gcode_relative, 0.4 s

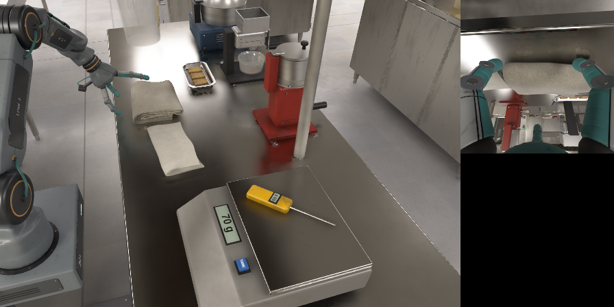R 351 541 75, 50 -2 -87, 48 84 25, 142, tips 0 -69 147, 61 35 147, -95 55 129. Camera 397 -660 788, 21 73 -65, 96 -28 0

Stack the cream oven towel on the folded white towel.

G91 G1 X0.0 Y0.0 Z0.0 A0.0 B0.0 C0.0 S105.9
M100 (thumb) 0.0 35.9 1.3
M100 (index) -22.5 -12.4 0.3
